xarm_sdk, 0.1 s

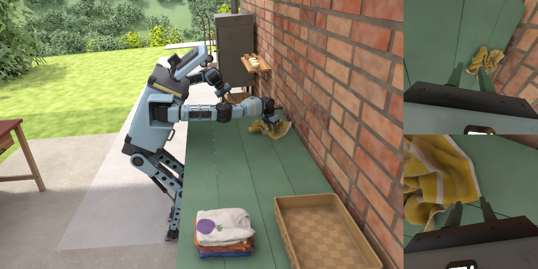R 722 -73 840, 22 11 -97, 50 -86 1, 40. L 476 163 973, 51 -3 -86, 86 3 51, 36. Base. Camera 332 -1804 1717, -4 89 -45, 100 0 -9
right.set_servo_cartesian([722.2, -73.1, 839.9, 179.3, -14.2, 30.5])
right.set_gripper_position(311)
left.set_servo_cartesian([476.1, 163.3, 973.4, 149.3, 2.5, 90.5])
left.set_gripper_position(276)
base.move(0.0, 0.0, 0.0)

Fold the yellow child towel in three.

right.set_servo_cartesian([728.6, -70.8, 831.5, 179.5, -15.0, 31.5])
left.set_servo_cartesian([476.2, 163.4, 973.3, 149.3, 2.5, 90.5])
base.move(0.0, 0.1, 0.0)
